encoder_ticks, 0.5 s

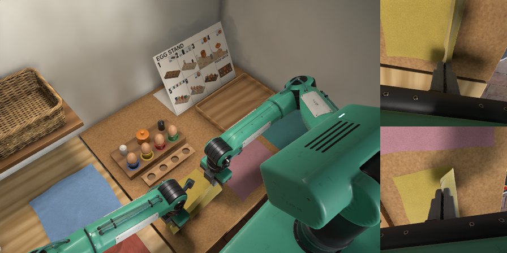R joints 63 46 -95 127 -120 83 -6, 394 -161 80, 0 0 -100, -100 0 0, 2. L joints 70 26 -103 118 64 -80 7, 388 44 67, -1 1 -100, -100 1 1, 3. Torso joints 720. Base. Camera 90 266 1070, 44 -43 -79, -69 -72 1
2770,2566,970,3489,687,2990,1977,2,2844,2340,871,3395,2773,1134,2124,3,720,0,0,2048

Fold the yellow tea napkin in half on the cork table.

2782,2550,963,3414,702,2957,1928,3,2841,2337,875,3337,2782,1154,2074,2,718,0,0,2048
